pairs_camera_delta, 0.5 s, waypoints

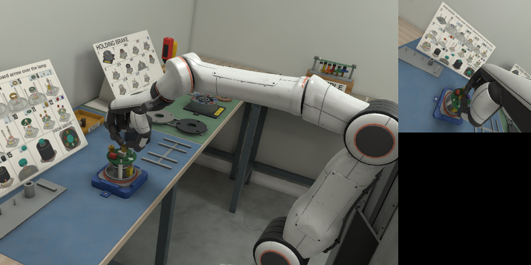R -203 38 965, -19 85 49, -83 -41 37, 1, tips 24 50 155, 26 80 157, 9 64 89, -14 61 80, -31 59 73. Base. Camera 1489, 14 -88 -45

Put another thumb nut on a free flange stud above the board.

position x=-9 y=+17 z=+1 rotation rx=-0.3 ry=-0.3 rz=+0.2 grip=-1 thumb thumb_x=+1 thumb_y=+7 thumb_z=-4 index index_x=+1 index_y=-7 index_z=-4 middle middle_x=+0 middle_y=+0 middle_z=+1 ring ring_x=+0 ring_y=+0 ring_z=+0 little little_x=+0 little_y=+0 little_z=+0 | base forward=+0 left=+0 turn_left=+0.0
